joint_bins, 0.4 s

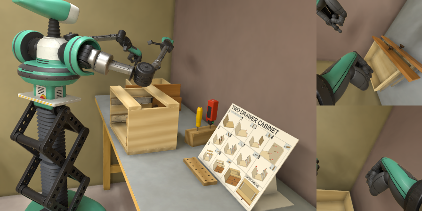R joints 56 62 -33 88 108 -29 -24, 645 -290 423, 61 48 -63, 61 22 76, 0, tips 21 44 81, 17 48 125, 6 44 74, -10 40 66, -22 39 60. L joints 97 -1 -82 75 53 -77 25, 547 -144 313, 29 30 -91, -71 70 0, 0, tips 21 -44 80, 18 -46 124, 6 -43 75, -10 -40 66, -22 -39 59. Torso joints 319. Base. Camera -1050 -1272 646, 82 48 -30, 52 -85 5

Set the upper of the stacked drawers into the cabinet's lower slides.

129 127 128 127 128 128 128 0 128 128 128 128 128 128 128 128 128 128 128 128 128 128 128 128 128 128 127 128 129 127 0 128 128 128 128 128 128 128 128 128 128 128 128 128 128 128 128 139 134 140
